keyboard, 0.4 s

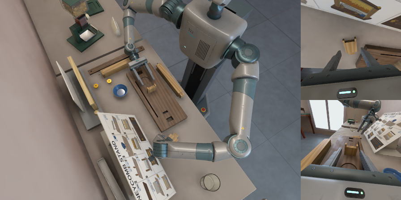R -5 1089 650, 48 26 -84, -87 1 -50, 73. L 127 1106 246, 27 90 33, -77 0 64, 80. Base. Camera 1178, 1 91 42, 100 -1 0

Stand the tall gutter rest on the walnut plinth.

L> d5 f24 w6
